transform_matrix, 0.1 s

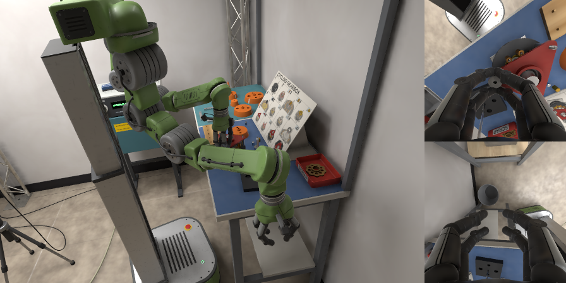R 286 -576 131, 10 -2 -99, -97 24 -10, 25, tips 18 -20 146, 18 21 147, -18 21 147, -18 -20 147. L 349 -94 117, 0 0 -100, 74 67 0, 0, tips 19 4 146, 18 -7 147, -18 -2 145, -18 6 146. Base. Camera 9 -951 759, 27 79 -56, 92 -38 -11
right matrix: -0.240 -0.966 0.099 0.286 -0.971 0.239 -0.016 -0.576 -0.008 -0.100 -0.995 0.131; gripper: 0.025; thumb: 0.018 -0.020 0.146; index: 0.018 0.021 0.147; middle: -0.018 0.021 0.147; ring: -0.018 -0.020 0.147
left matrix: -0.674 0.738 -0.003 0.349 0.738 0.674 0.002 -0.094 0.003 -0.001 -1.000 0.117; gripper: 0.000; thumb: 0.019 0.004 0.146; index: 0.018 -0.007 0.147; middle: -0.018 -0.002 0.145; ring: -0.018 0.006 0.146
base: 0.000 0.000 0.000

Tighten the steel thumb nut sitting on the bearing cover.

right matrix: -0.240 -0.966 0.099 0.286 -0.971 0.239 -0.018 -0.576 -0.006 -0.100 -0.995 0.131
left matrix: -0.241 0.970 -0.002 0.349 0.970 0.241 0.004 -0.094 0.005 -0.001 -1.000 0.116; thumb: 0.019 -0.005 0.142; index: 0.018 0.008 0.140; middle: -0.018 0.009 0.140; ring: -0.018 -0.005 0.140
